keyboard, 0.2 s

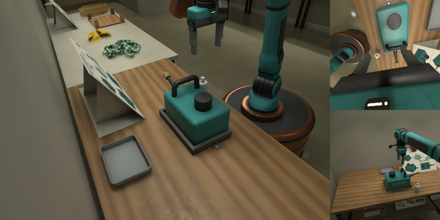R 105 285 673, 0 100 0, -87 0 -50, 84. Camera 583, -5 62 79, 100 9 0

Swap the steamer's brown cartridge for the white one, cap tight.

> a4 f17 s29 e19 x3
